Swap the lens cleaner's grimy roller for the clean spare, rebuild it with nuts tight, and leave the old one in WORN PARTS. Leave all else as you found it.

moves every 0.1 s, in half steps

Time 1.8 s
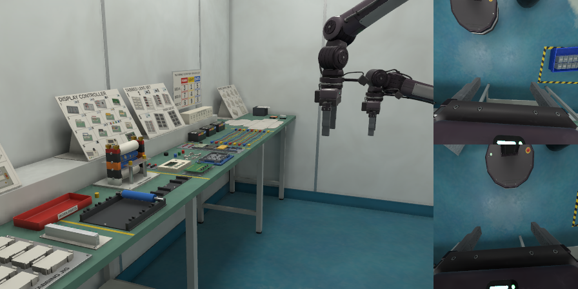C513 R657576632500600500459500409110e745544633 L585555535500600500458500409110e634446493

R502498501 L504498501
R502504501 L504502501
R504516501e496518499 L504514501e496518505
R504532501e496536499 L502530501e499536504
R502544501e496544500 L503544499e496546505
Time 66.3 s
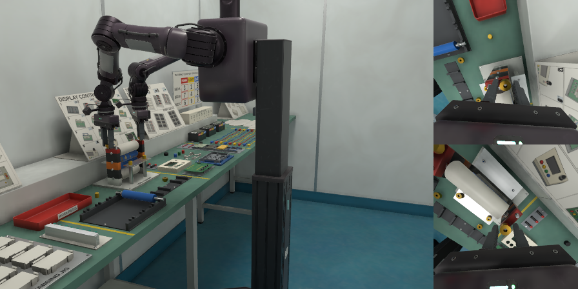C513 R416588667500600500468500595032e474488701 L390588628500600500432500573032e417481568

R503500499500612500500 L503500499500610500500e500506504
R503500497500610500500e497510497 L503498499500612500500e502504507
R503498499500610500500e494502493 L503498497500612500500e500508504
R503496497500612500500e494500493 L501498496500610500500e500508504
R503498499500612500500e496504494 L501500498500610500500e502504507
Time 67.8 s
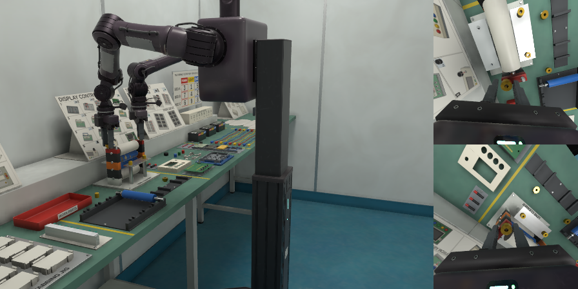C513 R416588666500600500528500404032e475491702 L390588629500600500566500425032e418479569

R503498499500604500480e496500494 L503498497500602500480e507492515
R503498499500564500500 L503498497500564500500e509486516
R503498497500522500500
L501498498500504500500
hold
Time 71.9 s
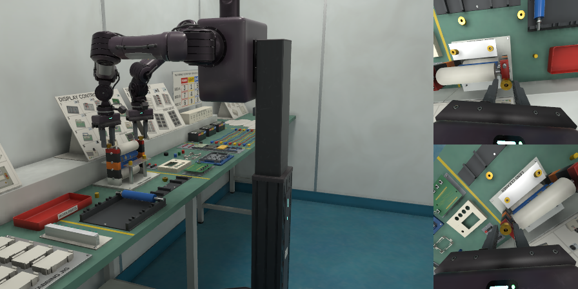C513 R416588666500600500415500448032e471473694 L390588629500600500445500416032e415492564

R503500499500582500500 L503500497500582500500e503480514
R503500499500598500500 L503500499500600500500
R503500499500602500500 L503498499500604500500
R503500499500604500500 L503498499500602500500
R502498501500604500500 L503498499502602501500e507476520
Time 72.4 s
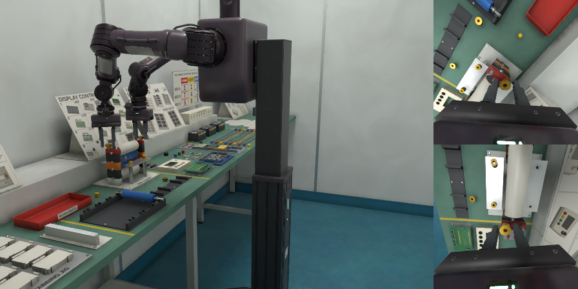C513 R416588666500600500406500533032e473481698 L390588629500600500401500490032e416486566

R503498499500602500500 L503500497500604500500
R503498499502602501500 L503498497500604500500
R503500499502604501500 L503498499500602500500e504494508
R501500498500604500500 L501498498500602500500e502504507
R501498498500602500500 L501500496500602500500e500506504
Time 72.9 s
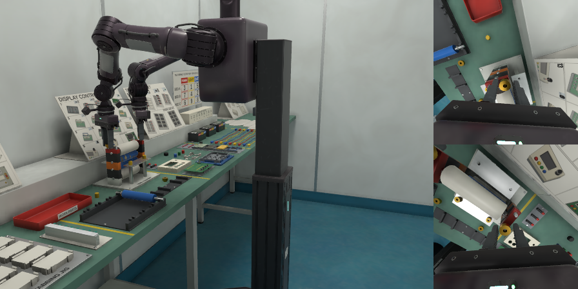C513 R416588667500600500475500597032e474488701 L390588629500600500436500577032e417481568

R503498497500602500500 L503498497500604500500e499508502
R503498497500602500500e498512499 L503498497500604500500
R503498499502604501500e497504497 L503498499502602501500e500504504
R503498499502604501500e496500494 L503498499502602501500e499514504
R503500499500596500480e495500496 L501500496500596500480
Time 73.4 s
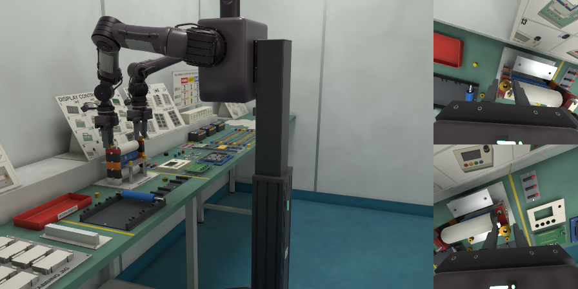C513 R416588667500600500567500574032e475491702 L390588628500600500529500596032e417482568

R501498498500560500500 L501498498500560500500
L503498499500520500500
hold
hold
hold
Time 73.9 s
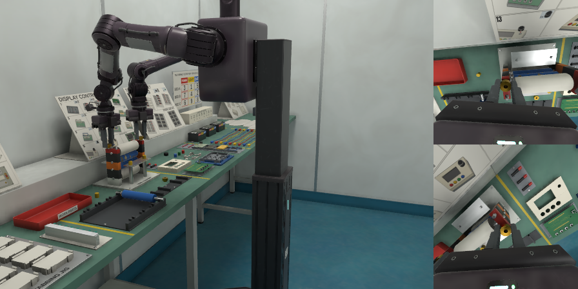C513 R416588667500600500584500554022e475491702 L390588628500600500553500585022e417480569

hold
hold
R503498499500456500500 L503498499500456500500
R503498499500414500500 L503498499500414500500
R503498499500398500500 L503498499500398500500
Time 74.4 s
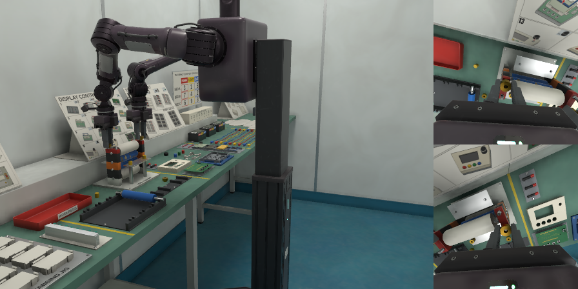C513 R416588666500600500554500584022e474489702 L390588628500600500514500599022e417483567

R503498499500396500500e492474488 L503498499500396500500
R504498500500398500500 L503498499500398500500
R504498500500398500500 L502498501500398500500
R504498500500398500500 L502498501500396500500
R504498501500396500500e490472481 L502498501500396500500e499524502
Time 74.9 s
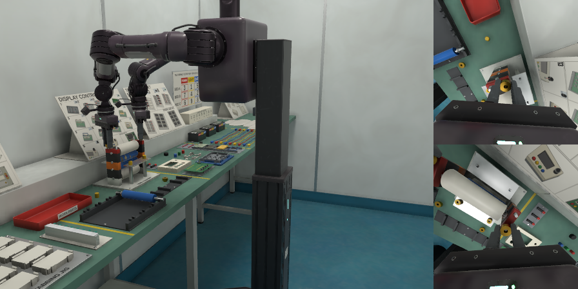C513 R416588666500600500461500592022e473482699 L390588628500600500425500566022e415491564

R504498501500396500500 L502498501500398500500e500508506
R504498501500396500500e493490489 L502498501500396500500e502504507
R503498503500398500500 L501498503500396500500e504504508
R503498503500398500500e495504496 L501498503500398500500e502500507
R503498503500398500500e496510499 L501498503500398500500e503502510
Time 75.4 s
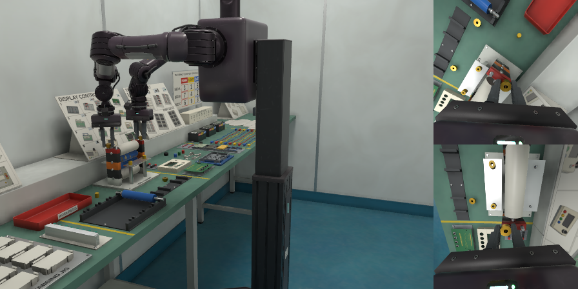C513 R416588666500600500402500518022e472478697 L390588628500600500403500475022e415492563

R503498503500398500500e496502494 L501498503500398500500e504500512
R501500503500396500500 L501498503500396500500e504502508
R501498503500404500500 L499498502500404500500e503500510
R501494503502440501500 L499494502502440501500
R501492503 L499490502
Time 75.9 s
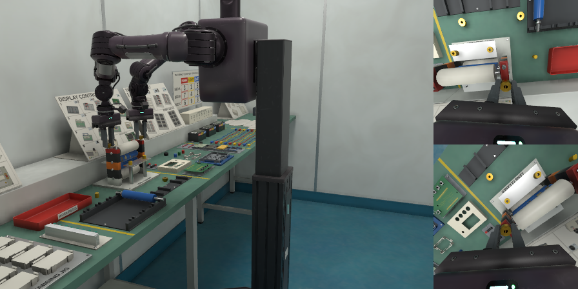C513 R416587666500600500416500445022e472474695 L391587628501600500447500415022e415492564

R501494503
hold
R499496502
hold
R499494502 L499494502
R499486502 L499484502
R502474501 L502474501499504502500
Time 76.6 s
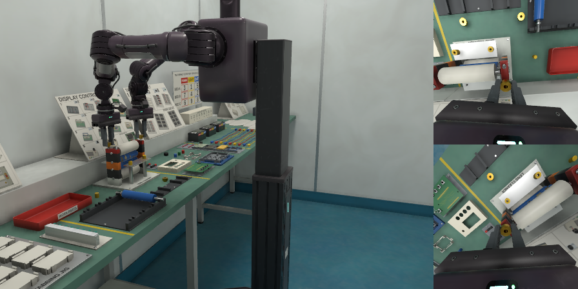C513 R416586666500600500416500445022e472473695 L390586628501600500447500415022e415491563

R511464498500516500500 L512464496499516502500e502468501
R524464492500534500500 L528464487500532500500e500454487
R542476484500556500500 L549476478500554500500e500462478
R557494479500574500500 L567492470500576500500e499474474
R565504475500586500500 L575502466500588500500e500478472
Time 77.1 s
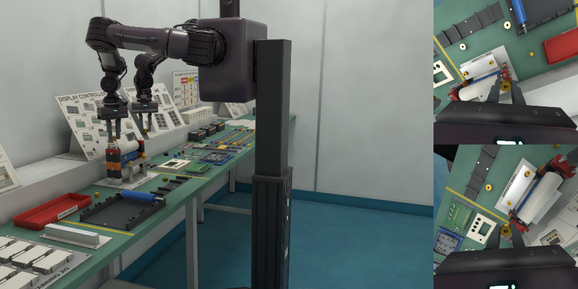C513 R424580664500600500401500483022e477472701 L400579624499600500418500443022e415481557

R562506476500592500500 L577504467501594498500e500482472
R559516479500594500500 L574508468501596498500e500490478
R554528482500596500500 L569512470500596500500
R545542483500596500500 L559524473500596500500
R537554486500594500500 L549534478500596500500
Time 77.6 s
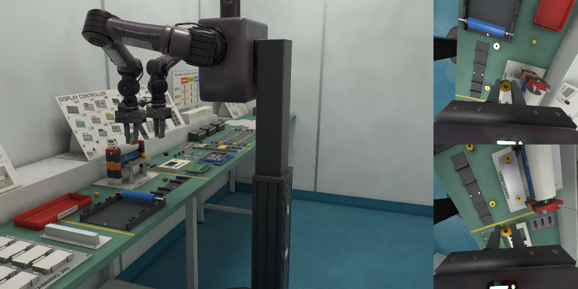C513 R438585659500600500419500559022e481481707 L417582617500600501402500521022e415478551

R529566490500594500500 L539548482500596500500e501504520
R524574492500596500500 L528558487500596500500e501506526
R524576492500596500500 L521564489500596500500
R524578492500592500500 L521566491500596500500e494542515
R520586493499582502500 L521566491502596501500e491576495
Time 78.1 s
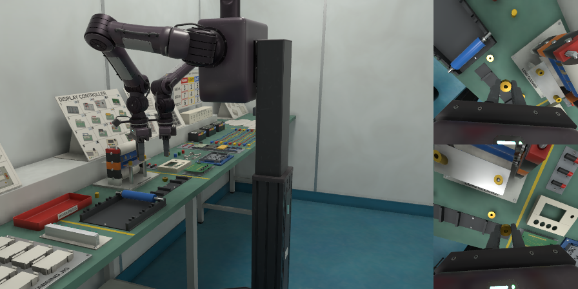C513 R446607656501600500505500600022e481499708 L426599613501600500466501594022e415483557

R517592494500568500500 L519568490502596501500e492582488
R510584495500540500500e494554481 L517578489502588501500e500582496
R503568497501514503500 L514584492502574501500e505582498
R503548499 L511582493500544500500e509570510
R503530499500500500500 L505572498499516502500e511554517
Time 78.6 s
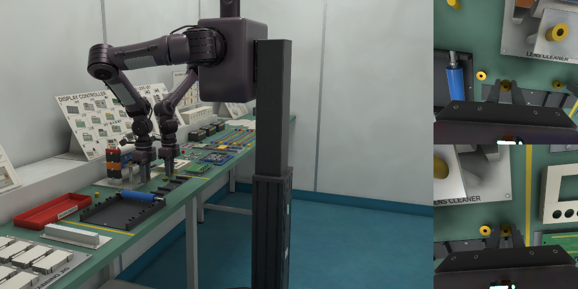C513 R448628655500600500537500593022e481512704 L430621611501600500536500593022e415504556

R502512501 L502550501501504503500e508532514
L503530499e505520508
L503512499
hold
hold
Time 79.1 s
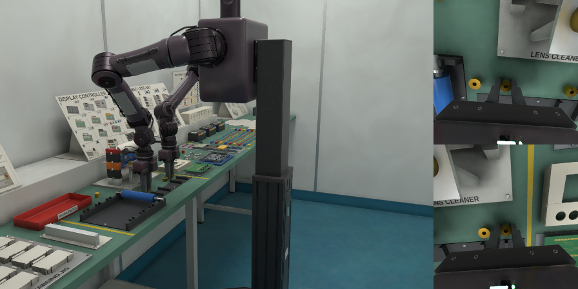C513 R448629655500600500537500593022e481513704 L430629611500600500537500593022e416509558

R502500501500500500510 L501500498500500500510
R502500501500500500508 L501500498500500500508
hold
hold
hold
hold
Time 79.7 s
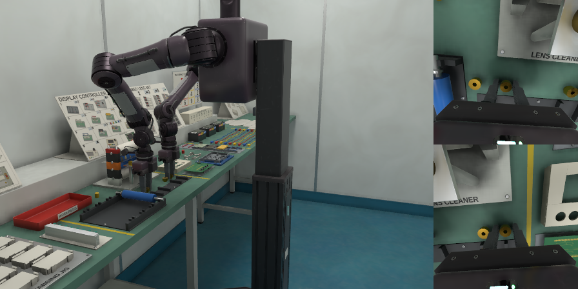C513 R448629655500600500537500593030e481513704 L430630611500600500537500593030e416509558

R503488497 L503486499
R503468499 L503468499
R500442500500504500500 L500444500500496500500
R496420499500512500503 L497420501500490500500
R491410501500526500511 L492410504500474500511
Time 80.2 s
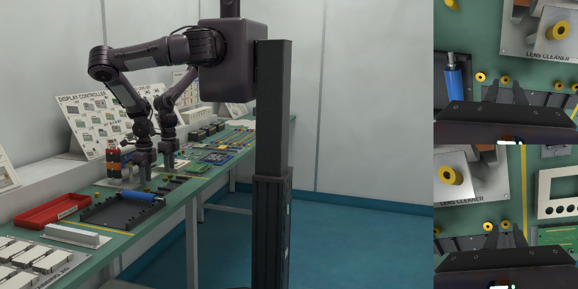C513 R448620655500600500540500592030e482507707 L430620611500600500535500594030e414503554

R485412505500548500500 L485414507500452500500
R479420505500562500521e505468510 L482420508498438499521
R479426505501566498500 L479424509498434499500e498472489
R476426506501566498520 L479426509501434498522e498470489
R476426506500566500500e496460500 L479428509500432500500
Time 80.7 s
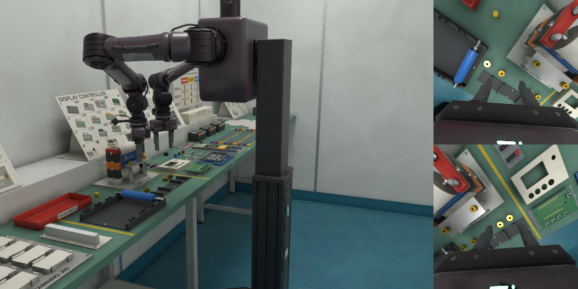C513 R442596657500600500583500556060e484499711 L424596614500600500479500598060e413493548

R474432507500568500508e489444496 L474432512500432500507
R463438512500568500500e491464495 L464438516500432500500e500470504
R448452519501566498500e478448479 L449452522498434499503e502456522
R428468526501564498500e467446468 L430466532500436500500e506458536
R414478530500558500500e466476466 L418480536500442500500
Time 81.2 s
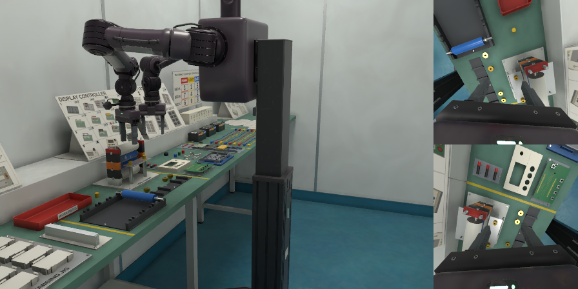C513 R429581662500600500600500496068e480484707 L412581619500600500425500566070e414484551

R419494529500550500500e465492463 L417492533500450500500
R431504525502540501503e463494461 L432504528500462500500
R451514518501528503500e473506471 L452516519500474500500
R473532509499516502500 L475532510501484503500
R492548504 L492548505501492503500
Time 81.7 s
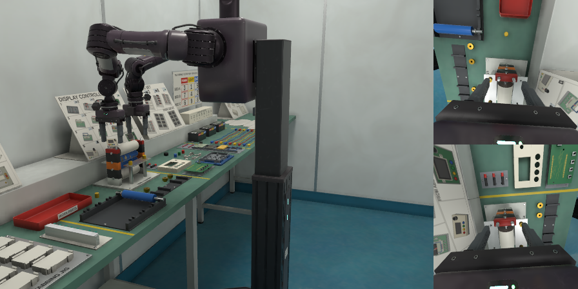C513 R412584668500600500593500463071e473485699 L395584626500600500408500538070e415487560

R502548501 L500548500
R502536501 L503536499
R503520499500500500476 L503520499500502500477
R503508497 L503508499
hold
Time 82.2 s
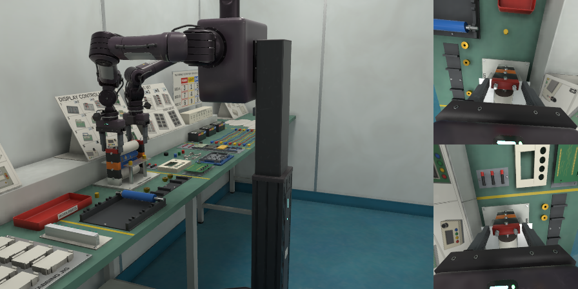C513 R412593668501600500593499463071e472490698 L395593627501600500407501538070e415492562

hold
hold
hold
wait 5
R501496498
hold
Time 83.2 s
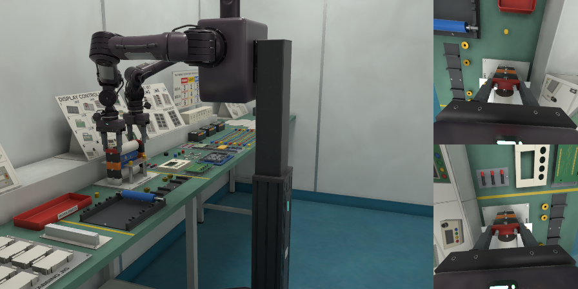C513 R412593668500600500593500463057e471490698 L395593627501600500407501538057e415493562

hold
hold
R503488499 L501486498
R503474499 L501474498
R503458499 L501458498
R505450498 L503450497
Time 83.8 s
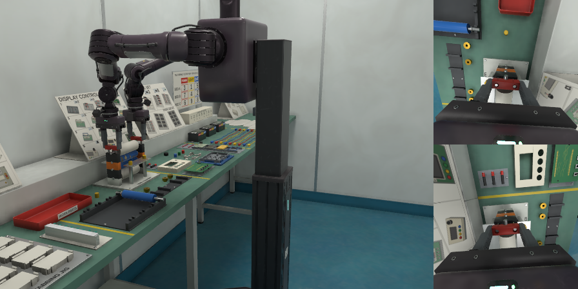C513 R412587668500600500593500463057e472488699 L395588627501600500407501538057e415490561

R517450496 L514450492
R533460493e516474515 L530458481e500464483
R560478488 L553476467e499462468
R584496482 L573498455e497484456
R597518481 L582518447500500500500e496508454
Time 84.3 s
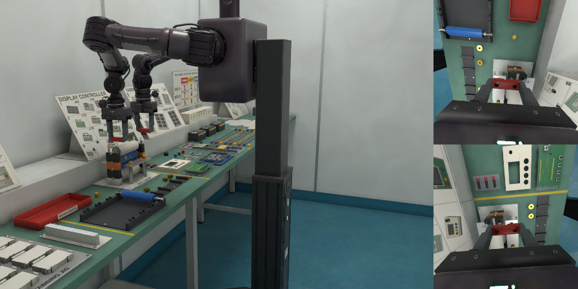C513 R424580666500600500593500463057e479482706 L405580620500600500407500538057e414482552

R596536483500500500500 L581536445e496520458
R579562489 L566564450e496544466
R560586495 L547586460
R543598499 L531598469
R535604503 L524602475
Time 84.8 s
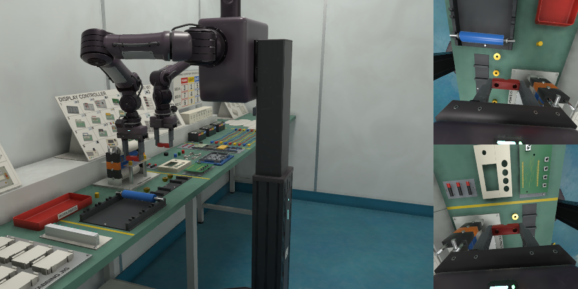C513 R443598663500600500593500463057e485492711 L420599608500600500407500538057e413494544

R528604504 L520604480
R525602503e490554486 L517604483e505558515
R515590499e485548482 L511592489e507550520
R507574498e486544480 L504574495e509544516
R501550498 L501550498e507530515
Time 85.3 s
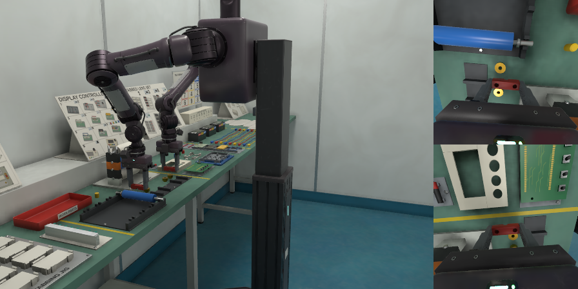C513 R448625664500600500593500463057e483506708 L424625605500600500407500538057e415509548

R502530501 L501530498
R503512499 L502512501
R503502499
hold
R500498500
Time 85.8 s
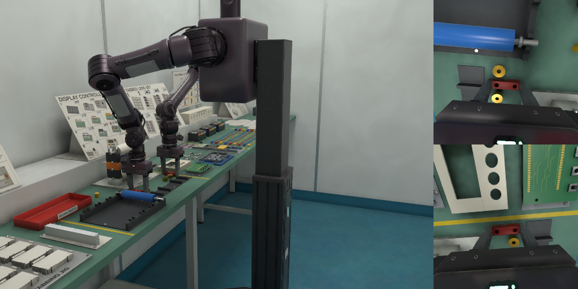C513 R448629664500600500593500463057e483509707 L424629605500600500407500538057e416511549

hold
hold
R500498500
hold
hold
hold
L501498498
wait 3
R503498499500500500513 L503498499500500500513
hold
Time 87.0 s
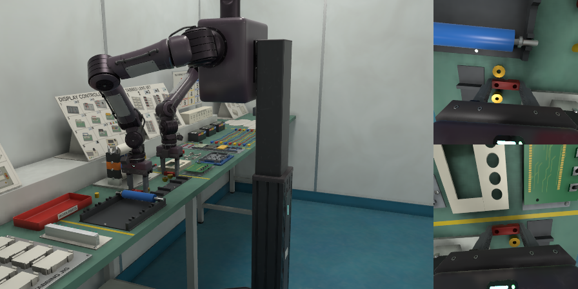C513 R448629664500600500593500463057e483509707 L424629605500600500407500538057e416511549

hold
hold
R500500500
hold
R503490499 L500492500
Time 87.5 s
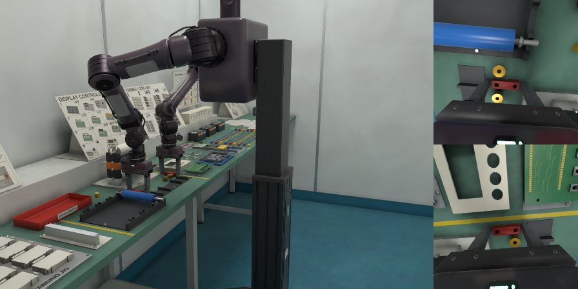C513 R448629664500600500593500463070e483509707 L424629605500600500407500538070e416511549

R503468499 L501474498
R500440500 L502450501
R500414500 L502424507
R493398506e514444520 L501408515500500500496
R483398517e511440515 L499406532
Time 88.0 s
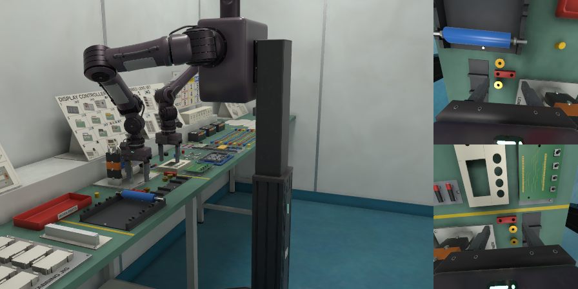C513 R447614664500600500593500463070e486499712 L423616606500600500407500538070e414502546

R467404530e510444512 L496412545500500500493
R454412543e509450505 L494414551
R448420549 L492416555
R445424550e501480498 L492418557500500500497e503456544
R449430545e496466494 L484424560500500500495e507458550
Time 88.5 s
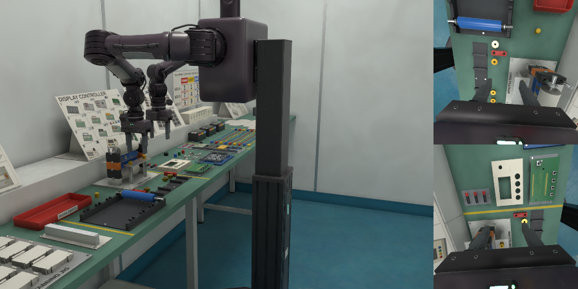C513 R434587676500600500593500463070e489487714 L421590621500600500407500538060e414490554

R463448535 L470440568e512454564
R474464522 L457460574e518466577
L444478575e522484579
R500496500 L442494568
R501498498 L450500558
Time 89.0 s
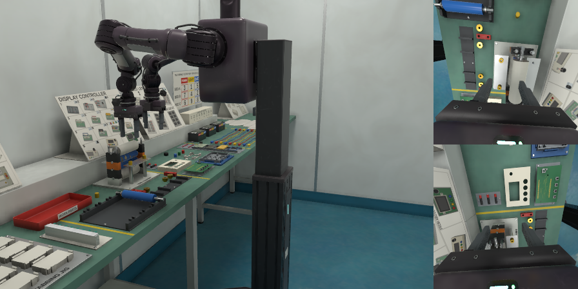C513 R428580682500600500593499463070e489482713 L408580641501600500407501538058e418483572

L466512541
L482534519
L492554505
L498568499
L501566496
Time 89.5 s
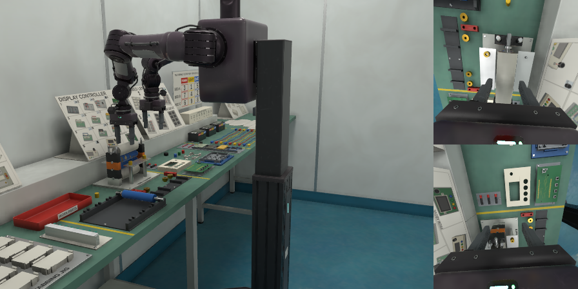C513 R428579682500600500593500463070e489482713 L403591647501600500407501538058e422491582

L503548497
L501524496
L501508496
hold
hold
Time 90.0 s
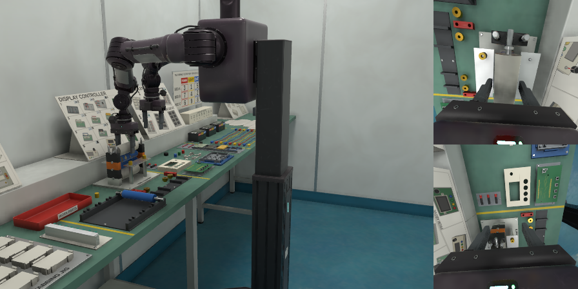C513 R428579682500600500593500463070e489482713 L403599647500600500407500538058e422496583

L501498496500500500479
hold
hold
hold
L503498497
hold
